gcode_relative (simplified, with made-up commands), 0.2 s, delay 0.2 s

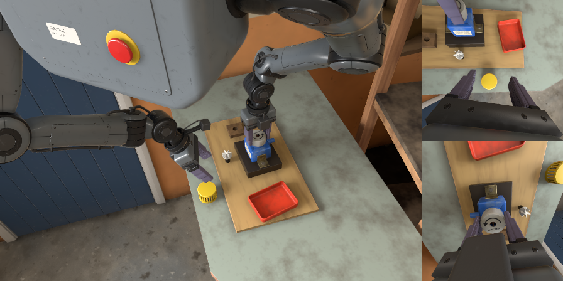R 356 -57 123, 0 0 -100, -75 67 0, 50. L 168 28 157, 23 -41 -88, -87 -50 0, 73. Base. Camera -368 -335 998, 56 35 -75, 44 -89 -9

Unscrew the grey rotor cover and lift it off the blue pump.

T1 G91 G1 X0.5 Y0.2 Z0.1 A0.0 B0.0 C23.6 S39.5
